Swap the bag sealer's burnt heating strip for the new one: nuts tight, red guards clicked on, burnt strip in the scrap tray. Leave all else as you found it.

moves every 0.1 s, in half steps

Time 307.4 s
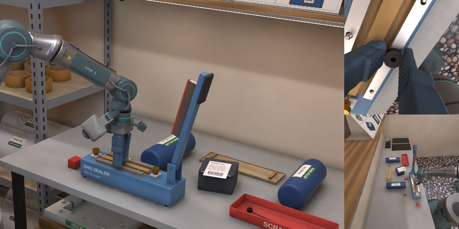C520 R466693649494599489457487411022e393585622

R487496507502616500500
R489496509502614500500
R493496512500614500500
R495496512500616500500
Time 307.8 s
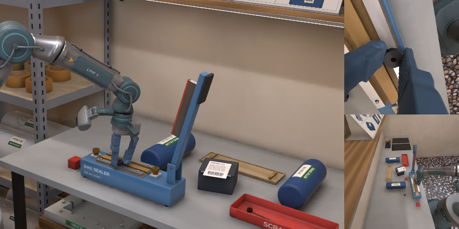C520 R465693651488599496405487473022e395585621

R497496512502616500500
R499496512502614500500
R503496510502614500500
R505496510500616500500
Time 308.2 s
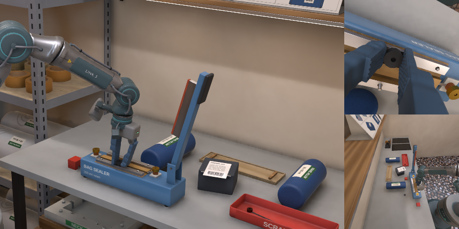C520 R465693654489599506416487553022e394585619

R507496509500616500500
R510496507500616498500
R510496503500616498500
R510496501500614498500
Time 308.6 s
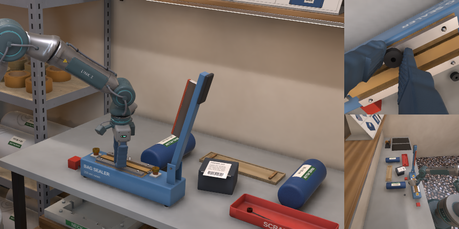C520 R468694655497599512485488598022e392583618

R510496499500614498500
R510496495500616498500
R509496493500616498500
R509496491500614498500
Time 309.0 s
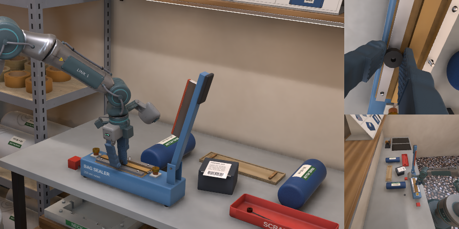C520 R470694654507599509563489576022e389582618

R505496488500614498500
R503496488500616498500
R501496486500616498500
R499496486500616500500
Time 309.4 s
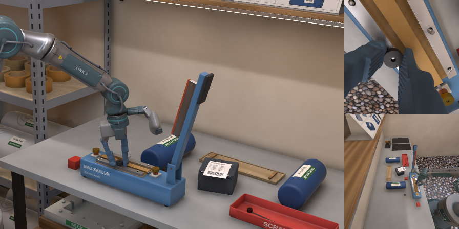C520 R471694652511599501599489504022e388581619

R495496488500616500500
R493496487498608500500
R495496492498568500500
R496496496498526500500
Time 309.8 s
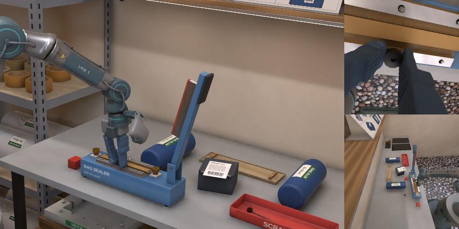C520 R470694650509599493578489438022e389582620

hold
hold
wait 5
R498494498500500498510
hold
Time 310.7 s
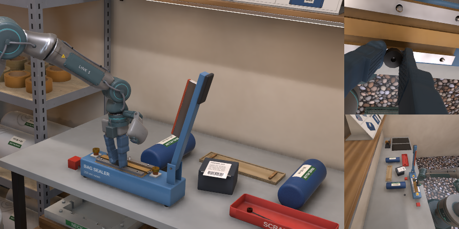C520 R470694650509599492576489437022e389582620

hold
hold
R498498498
hold
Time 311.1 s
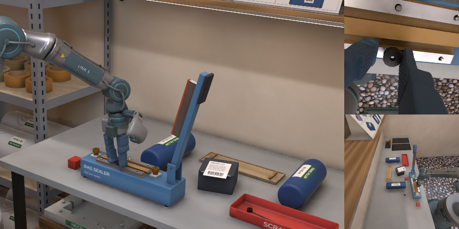C520 R470693650509599492576488437032e389582620

R502498500500474500500
R508498505500426500500
R507498511500392500500
R503496514500380500500
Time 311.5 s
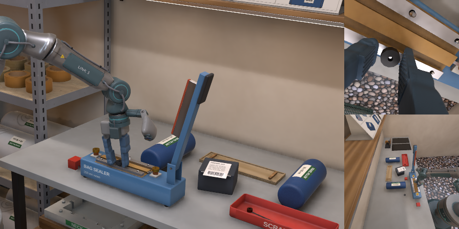C520 R472694651511599497596489476032e389582619

R499496516500378500500
R495496516500378498500
R491498515502378498500
R487496513502380500500
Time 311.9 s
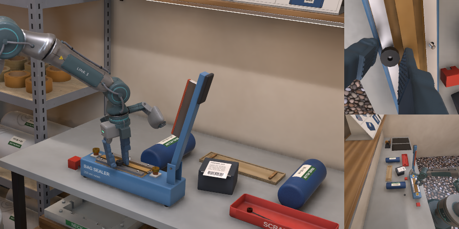C520 R471693654509599507579488560032e389582618

R485496509502380500500
R481498507502378500500
R480498503500378500500
R480498501500380500500
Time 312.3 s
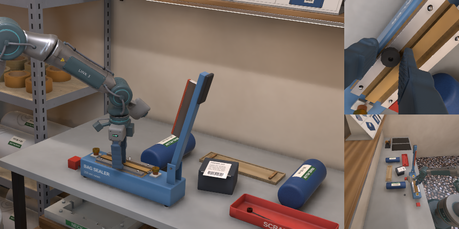C520 R468693656500599512504488599032e391582618

R482496497500380502500
R483498491500378502500
R483498489500378502500
R485498485500380502500
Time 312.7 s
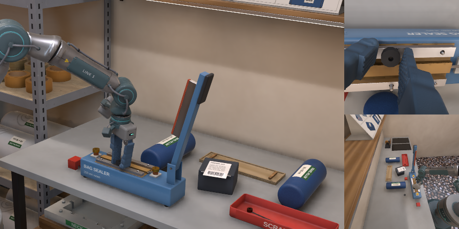C520 R465693655491599508425488565032e393584619

R489496483500380502500
R493496481500378500500
R497498482500378500500
R499498482500380500500
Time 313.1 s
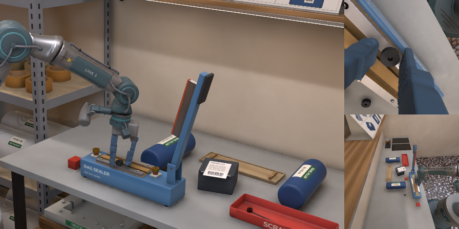C520 R464693651488599498402488483032e394585620

R505498482498380500500
R507496484498380500500
R511496489498380500500
R513498491498380500500
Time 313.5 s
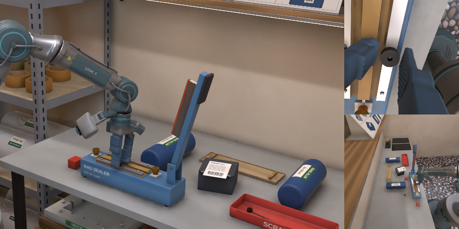C520 R466693648493599490451488414032e393585621

R512498495500394500500
R508496501500422498500
R504496502500454498468
hold
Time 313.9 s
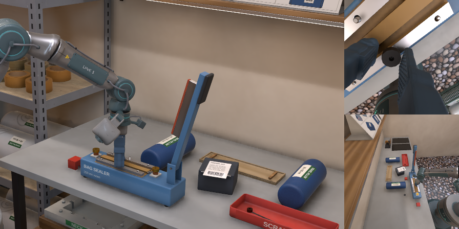C520 R468693648500599488508488401032e392584621

R498498500500496500500
R498498498
hold
hold
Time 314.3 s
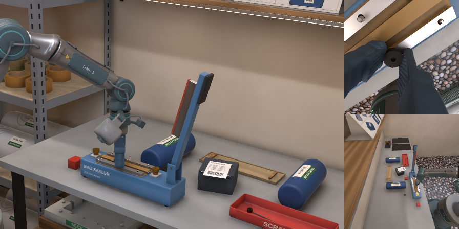C520 R468693649500599488510488401022e392584621

R494496496500528500500
R490496499500574500500
R486496501500610500500
R486496503500622500500
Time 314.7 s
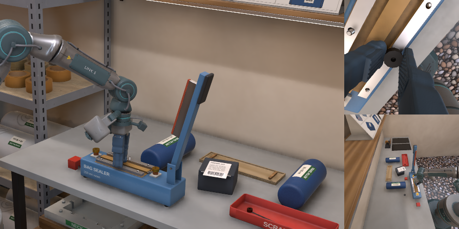C520 R467693649495599489466487407022e393585622

R488496505500622500500
R489496507500622500500
R491496509500622500500
R493496512500622500500
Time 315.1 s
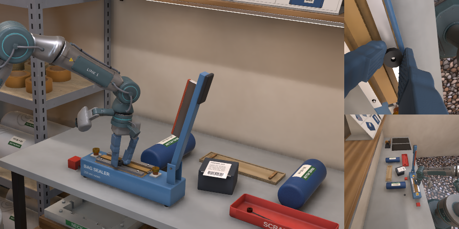C520 R465693651488599496406487468022e395585621

R497496512500622500500
R499496512500622500500
R503496510500622500500
R505496510500622500500
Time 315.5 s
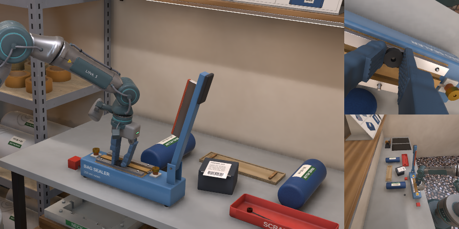C520 R465694654489599506416487552022e394585619

R507496509502620500500
R510496505502620498500
R512496503500620498500
R512496501500622500500
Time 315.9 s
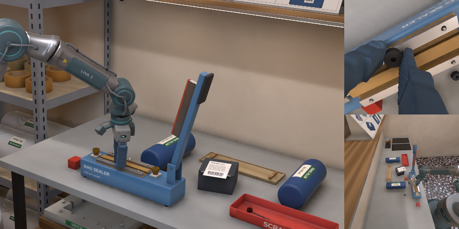C520 R468694655497599512486488598022e392583618

R512496497500622498500
R510496495500622498500
R508496495500596498500
R502496496502550500500
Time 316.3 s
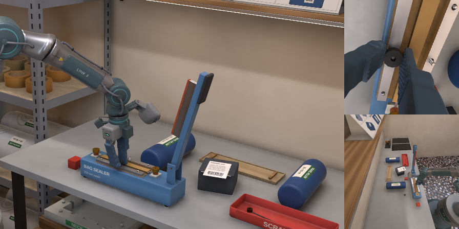C520 R470694654507599509561489578023e389582618

hold
hold
R498496500500504500510
R498496500500502500503
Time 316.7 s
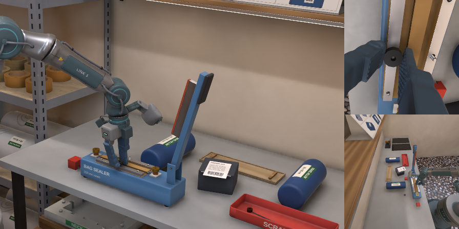C520 R470694654507599509566488574023e389582618

hold
hold
hold
hold
hold
